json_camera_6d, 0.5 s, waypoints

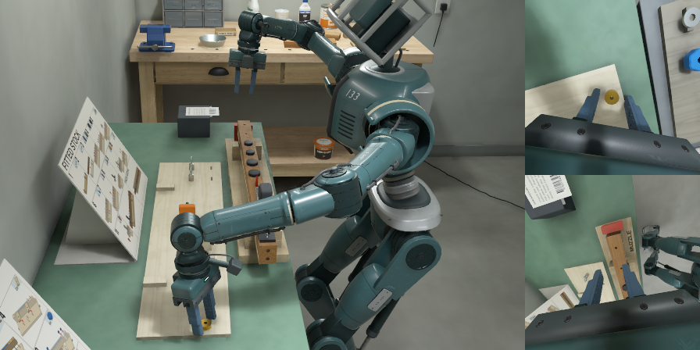R -57 -267 1901, -11 92 37, 99 7 12, 35. L -119 298 1242, 12 91 40, -41 41 -81, 44. Base. Camera 1733, 3 -88 -47
{"right": {"position": [-0.057, -0.267, 1.901], "rotation": [-0.086, -0.384, 0.919, 0.990, 0.067, 0.120], "gripper": 0.035}, "left": {"position": [-0.119, 0.298, 1.242], "rotation": [0.906, 0.066, -0.419, -0.407, 0.413, -0.815], "gripper": 0.044}, "base": [0.000, 0.000, 0.000]}

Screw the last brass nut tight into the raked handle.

{"right": {"position": [-0.057, -0.266, 1.901], "rotation": [-0.086, -0.384, 0.919, 0.990, 0.067, 0.120], "gripper": 0.035}, "left": {"position": [-0.119, 0.298, 1.242], "rotation": [0.906, 0.067, -0.418, -0.407, 0.413, -0.815], "gripper": 0.001}, "base": [0.000, 0.000, 0.000]}
